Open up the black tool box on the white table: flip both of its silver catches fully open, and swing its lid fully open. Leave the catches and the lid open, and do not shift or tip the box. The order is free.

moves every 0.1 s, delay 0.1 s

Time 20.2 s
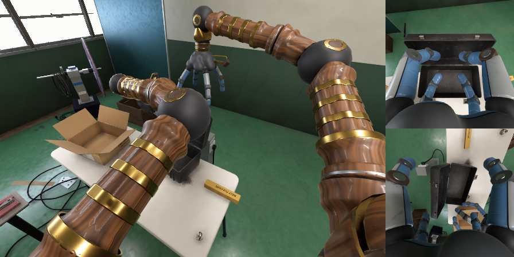C539 R509583426500600500403500474195t500390679i609500679m500609679r391500679e582529354 L462610436546568557585448493069t500544679i545500679m500455679r455500679e495544315

hold
hold
hold
hold
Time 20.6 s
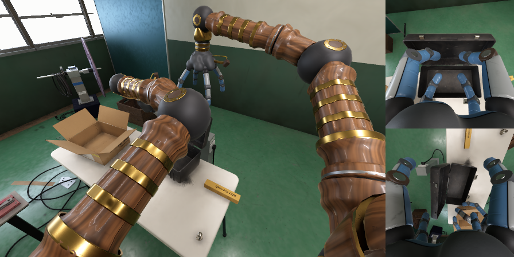C539 R508583426500600500403500474195t500390679i609500679m500609679r391500679e582529354 L462610436546568557585448493069t500544679i545500679m500455679r455500679e495544315

done
